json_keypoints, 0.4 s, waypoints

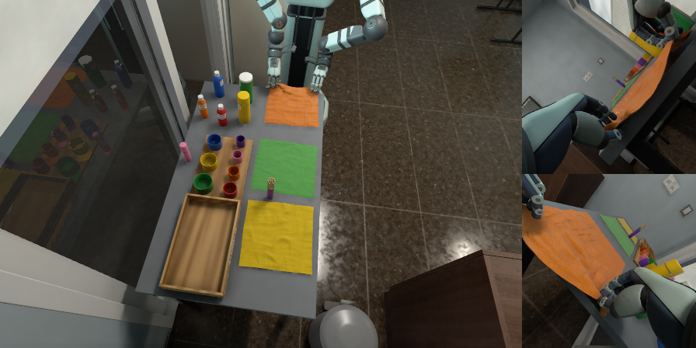R 462 -85 16, 7 0 -100, 99 10 7, 0, tips 14 36 103, 18 49 105, 4 47 104, -11 44 102. L 448 92 0, 63 -8 -77, -77 9 -64, 16, tips 13 -26 104, 18 -55 105, 3 -55 105, -10 -50 102. Base. Camera 1487 21 971, -49 -8 -87, -18 98 1
{"right": {"points": [453.3, -85.5, 135.9, 451.7, -86.2, 15.5, 471.5, -84.2, 16.9], "thumb": [14.4, 36.3, 102.6], "index": [18.3, 48.7, 105.2], "middle": [3.7, 46.6, 103.7], "ring": [-10.6, 43.6, 102.0]}, "left": {"points": [372.6, 101.4, 92.8, 434.6, 93.9, -11.2, 462.3, 90.6, 11.9], "thumb": [12.5, -25.9, 104.4], "index": [17.9, -54.7, 105.3], "middle": [3.2, -54.7, 105.4], "ring": [-10.4, -50.3, 102.4]}, "base": [0.0, 0.0, 0.000]}

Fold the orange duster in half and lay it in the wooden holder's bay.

{"right": {"points": [453.3, -85.6, 135.9, 451.6, -86.3, 15.5, 471.5, -84.3, 16.9], "thumb": [14.9, 50.0, 96.4], "index": [17.2, 37.5, 101.0], "middle": [3.2, 44.8, 102.3], "ring": [-10.6, 43.5, 102.0]}, "left": {"points": [371.2, 101.1, 93.1, 439.2, 92.7, -6.0, 455.0, 90.9, 7.1], "thumb": [12.7, -33.9, 104.7], "index": [17.9, -47.1, 105.4], "middle": [3.2, -45.5, 105.6], "ring": [-10.4, -40.9, 102.5]}}
